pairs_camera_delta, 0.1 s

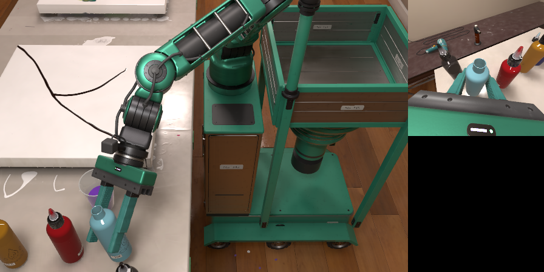R -206 216 806, -29 96 -5, -84 -23 49, 49. Camera 856, 1 -68 -74

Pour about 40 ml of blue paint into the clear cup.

position x=+4 y=-14 z=-1 rotation rx=-3.0 ry=+9.3 rz=-1.8 grip=-10
